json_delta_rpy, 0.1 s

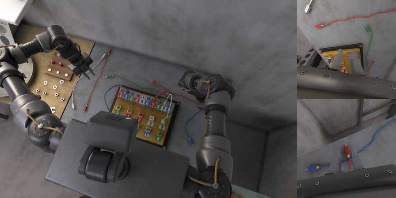R 480 -308 41, -13 -66 -74, -98 20 0, 26. L 413 381 196, -13 -28 -95, 91 -42 0, 22. Base. Camera 83 -101 1238, 27 13 -95, 32 -95 -4

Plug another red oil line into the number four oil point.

{"right": {"position": {"x": -0.4, "y": -2.4, "z": -6.3}}}
